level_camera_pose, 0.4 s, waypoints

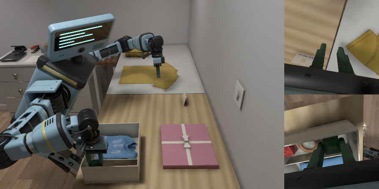R -212 698 679, 0 100 0, -100 0 2, 33. L 77 641 1357, 6 99 -10, 4 10 99, 26. Base. Camera 1581, -2 50 87, 100 4 0
R447675420500600500400500502033 L519660589506599490504510599026 B500500500

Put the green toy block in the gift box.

R447677420500600500400500501029
